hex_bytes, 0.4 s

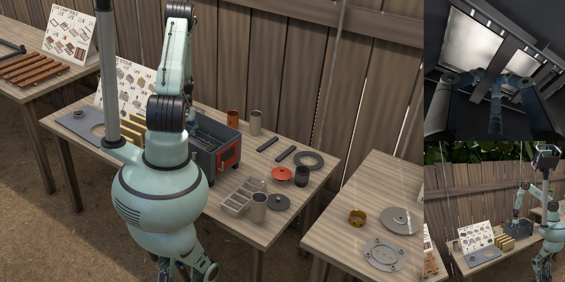R -112 1116 1613, 4 100 1, 74 -2 -67, 14, tips 0 -27 146, 6 8 143, -5 8 142. Base. Camera 1902, 0 58 81, 100 0 0

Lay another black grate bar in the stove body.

8268178517E78127FFFFF800800800800800800800800800800800800
